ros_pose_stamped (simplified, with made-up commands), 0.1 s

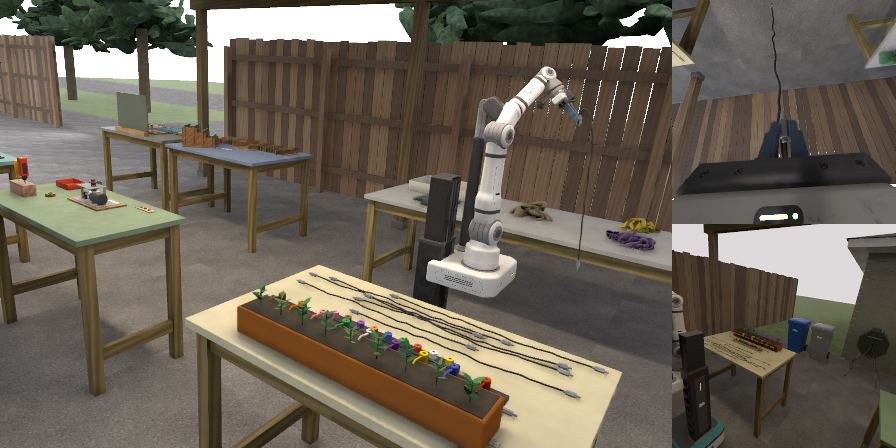R 284 263 690, 72 -5 -70, 8 100 1, 14. Base. Camera 707 -2039 816, -55 79 -29, 81 59 6
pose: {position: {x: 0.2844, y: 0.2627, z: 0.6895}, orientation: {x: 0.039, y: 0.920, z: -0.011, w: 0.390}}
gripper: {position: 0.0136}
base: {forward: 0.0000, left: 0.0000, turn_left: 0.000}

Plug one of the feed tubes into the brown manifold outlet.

pose: {position: {x: 0.2849, y: 0.2627, z: 0.6896}, orientation: {x: 0.039, y: 0.920, z: -0.011, w: 0.391}}
gripper: {position: 0.0000}
base: {forward: 0.0030, left: -0.0003, turn_left: -0.008}
